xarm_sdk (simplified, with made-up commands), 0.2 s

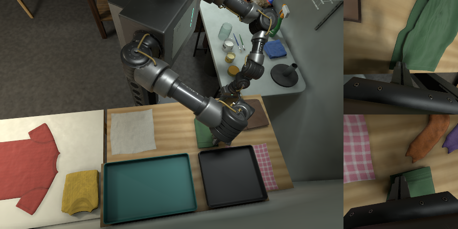R 494 -230 837, -2 -35 -94, -83 -52 21, 3. L 426 32 833, -22 -27 -94, -79 -51 33, 3. Base. Camera 340 -583 1831, -13 36 -92, 89 45 5
right.set_servo_cartesian([493.7, -229.5, 837.5, 167.2, -16.5, -54.2])
right.set_gripper_position(20)
left.set_servo_cartesian([426.0, 31.6, 833.2, 160.6, -6.0, -55.0])
left.set_gripper_position(19)
base.move(0.0, 0.0, 0.0)

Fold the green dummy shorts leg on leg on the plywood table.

right.set_servo_cartesian([499.1, -225.7, 837.9, 161.4, -17.8, -53.0])
right.set_gripper_position(25)
left.set_servo_cartesian([430.1, 35.1, 833.3, 152.1, -5.6, -54.7])
left.set_gripper_position(35)
base.move(0.3, 0.0, 0.0)
